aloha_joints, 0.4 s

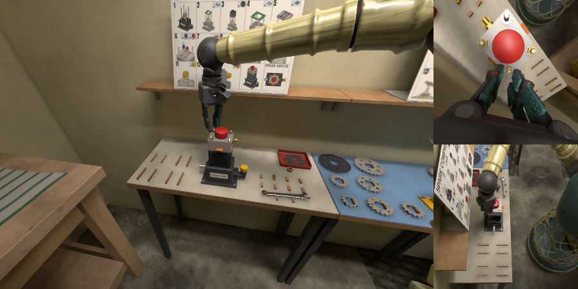R joints 134 21 62 98 -50 -78 40, 685 30 220, 0 1 -100, -37 93 1, 19. Torso joints 443. Camera 139 2 509, 82 2 -57, 2 -100 0
[2.343, 0.371, 1.087, 1.711, -0.874, -1.359, 0.707, 0.17, 0.443]

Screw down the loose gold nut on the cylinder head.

[2.306, 0.382, 1.138, 1.711, -0.907, -1.388, 0.472, 0.00, 0.443]
